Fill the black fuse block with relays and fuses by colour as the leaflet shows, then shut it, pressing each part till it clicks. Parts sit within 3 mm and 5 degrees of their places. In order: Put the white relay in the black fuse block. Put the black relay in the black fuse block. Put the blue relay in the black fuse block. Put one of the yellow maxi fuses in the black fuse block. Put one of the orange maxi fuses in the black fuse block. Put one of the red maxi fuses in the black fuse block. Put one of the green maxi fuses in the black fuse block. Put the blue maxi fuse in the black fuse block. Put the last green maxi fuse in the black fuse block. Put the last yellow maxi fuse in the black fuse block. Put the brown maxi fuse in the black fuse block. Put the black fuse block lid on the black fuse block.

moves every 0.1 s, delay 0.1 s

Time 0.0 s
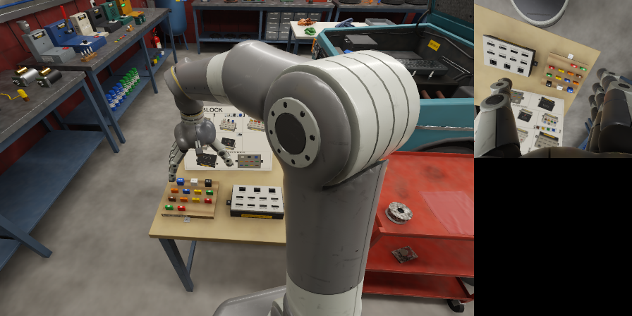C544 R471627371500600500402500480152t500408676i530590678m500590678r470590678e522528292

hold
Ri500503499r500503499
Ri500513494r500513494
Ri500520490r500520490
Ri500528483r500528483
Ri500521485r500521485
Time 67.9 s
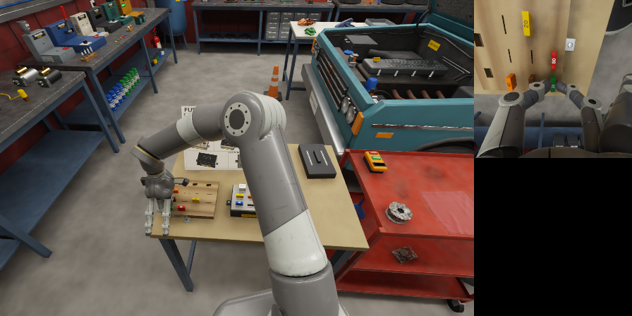C544 R432684373500600498493498400006t500485676i530625657m500514678r470625657e508562338

Rt500516492i500493506m500475487r500494505
Rt500521489i500493506m500468482r500491508
R500499500i500492506m500469483r500492507
R500491500i500492506m500469483r500492506
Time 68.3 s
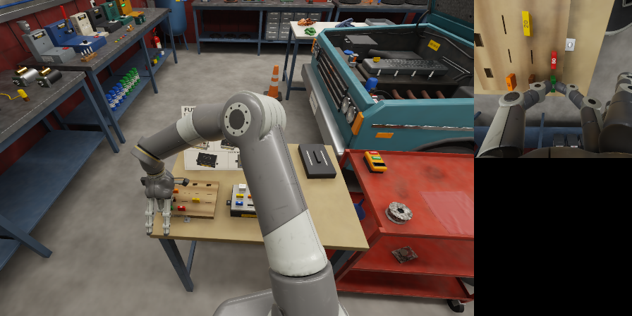C544 R432684373500600498493498400002t500487675i530618663m500513677r470618663e508562338

R501481500i500492506r500492506
R505468500i500492505
R511461500i500492505r500498501
R528469500
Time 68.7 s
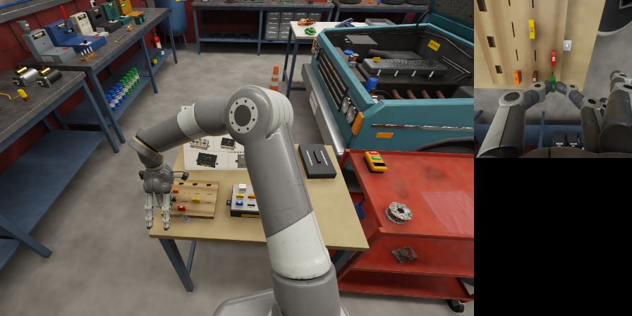C544 R435671373499600498493498400002t500487675i530607670m500513677r470608670e512555334

R546483500i500493504
R554494500i500494503r500497502
R555498500r500495503
R555500500498500499500i500496502
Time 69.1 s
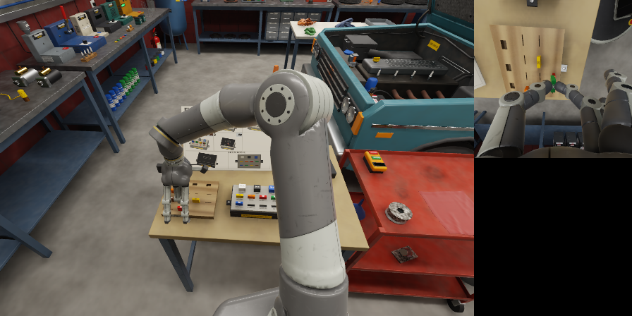C544 R453667373499600498493498400002t500487675i530601674m500513677r470607671e522547328

R555500500i500496502r500498501
R555500501r500498501
R555500501499500500500e528491485
R555500500e527493485
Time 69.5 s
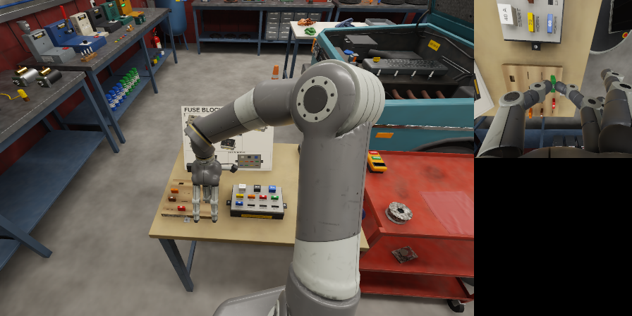C544 R478667373499600497493497400002t500487675i530597676m500513677r470603673e535541321

R555500500498500499500i500498500r500498501
R553500500
R551501500
R542503500
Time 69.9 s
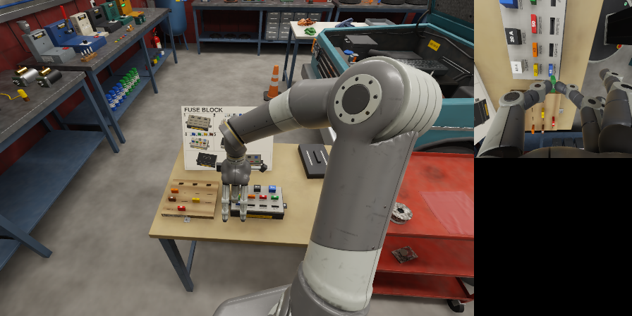C544 R502667373500600495493495400002t500487675i530594676m500513677r470601674e547538313

R530506500r500498501
R516511501
R508514500
R503510499
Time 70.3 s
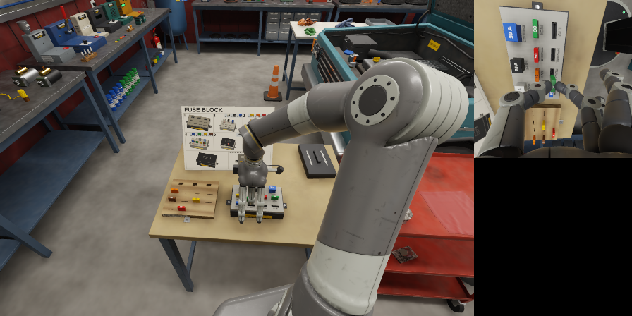C544 R513671373500600495493495400002t500487675i530594676m500513677r470599675e551537311

hold
R500500500500500500500
hold
R500501500499500500500
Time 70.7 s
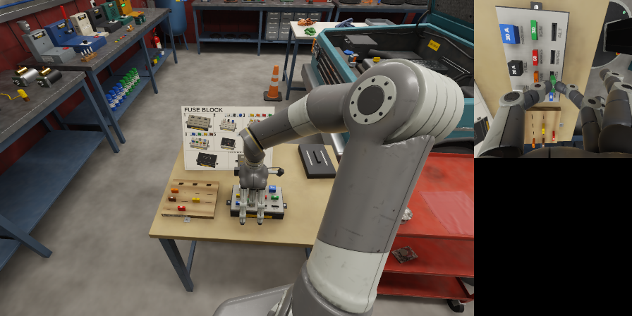C544 R514672373500600495493495400002t500487675i530594676m500513677r470599675e552538312

R500503501497500500500
R500506502495500500500
R500507502496500501500
R500506501
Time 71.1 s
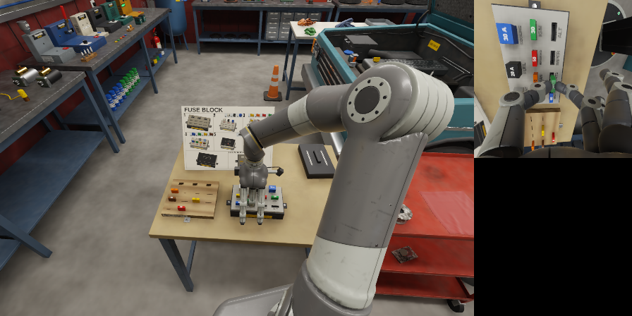C544 R514675373499599489494489401002t500487675i530594676m500513677r470599675e554541316

R500506499
R500507500
R500509500
R500510500
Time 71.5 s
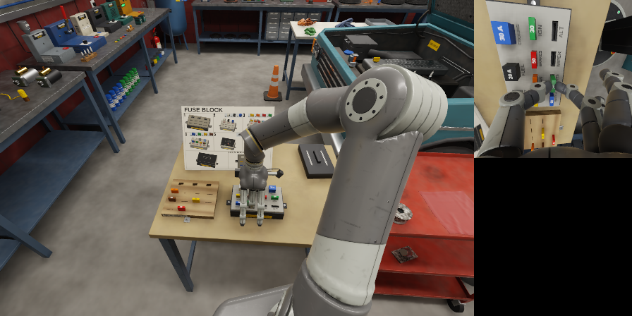C544 R514677373499599489493489401002t500487675i530594676m500513677r470599675e554542318

R500512500
R499514500
R499512499
R499508499
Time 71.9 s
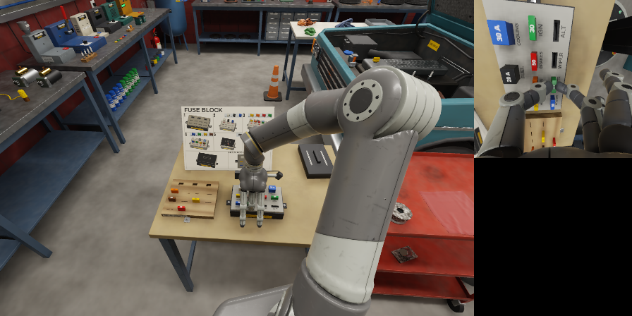C544 R514679374499599490493490401002t500488674i530594676m500513676r470599675e554544320

R499505499
R500501499
hold
R499501499
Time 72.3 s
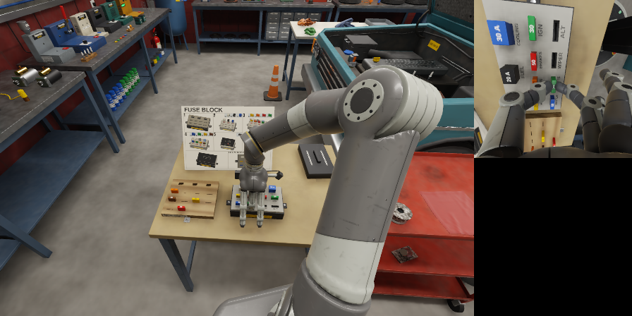C544 R514679373499599490493490401002t500488674i530594676m500513676r470599675e554543319

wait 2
Rt500510496m500483493
Rt500500499m500499500
Rt500498500m500501500
Rt500498500m500502500
hold
Rt500498500i500502499r500502499
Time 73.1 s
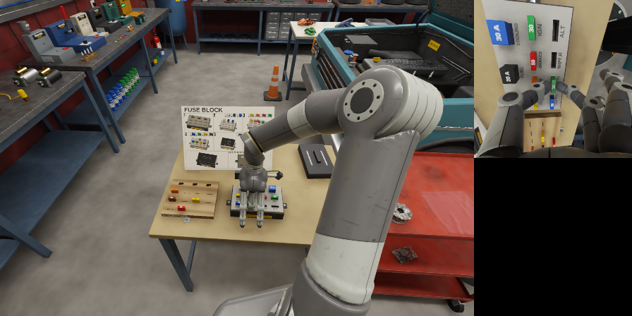C544 R514679373499599490493490401007t500486674i530594676m500516677r470599675e554543319

R500495500
R500483500
R492478501t500499500
R477482503501500500500t500498501i500513493r500512493
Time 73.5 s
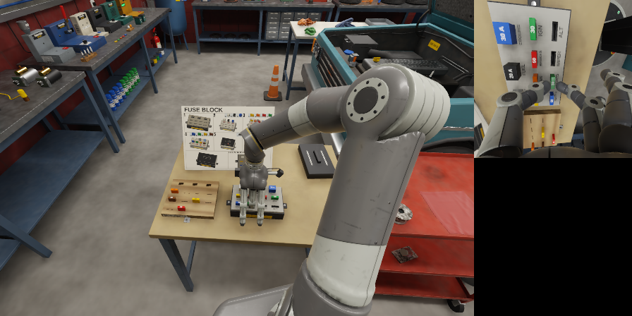C544 R513674373499599490493490401008t500484674i530596675m500516677r470601674e554542317

R462491506501500499500t500497501i500516491m500501501r500514491
R451497508502500499500t500497501i500521487m500502501r500513491
R446501508503500500500t500497501i500516489
R445501508503500500500i500512491r500507495
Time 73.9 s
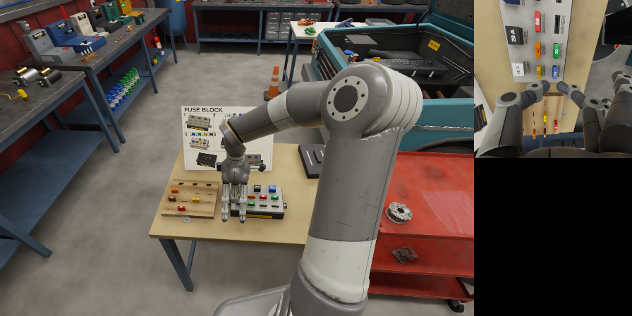C544 R496671376500600492493492401012t500482675i530615664m500517678r470612668e547542319

R444501508503500500500i500507495r500514488
R444501508503500500500i500504497r500513489
R447503507r500509492
R453506507503500501500
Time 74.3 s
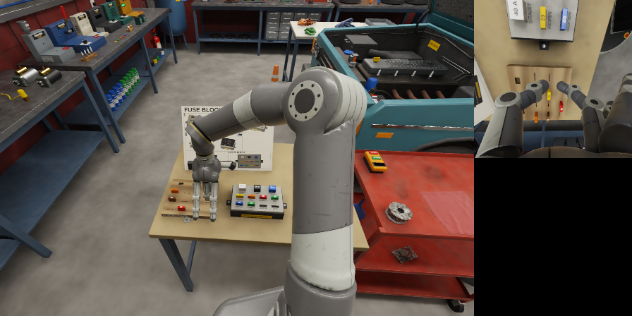C544 R471671380501600496493496400014t500480676i530625657m500517678r470621660e535547328

R465514506
R480524503r500504497
R493527501
R499522501r500502498
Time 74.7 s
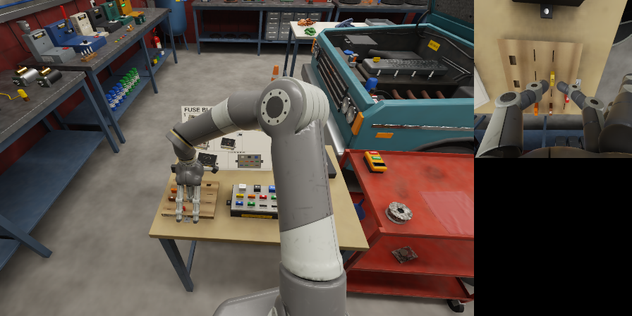C544 R458679382500600497493497400014t500480676i530625657m500517678r470624658e525554335

R501513500
R501505499501500500500
hold
hold
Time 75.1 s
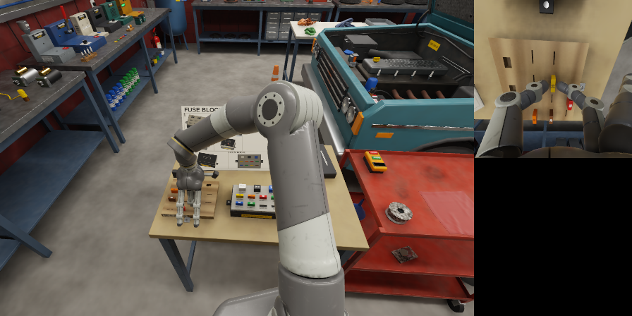C544 R458684382500600498493498400014t500480676i530625657m500517678r470625657e523557338

hold
Rt500504500m500496500
R500500500
Rt500504500m500496500
Rt500504500m500496500
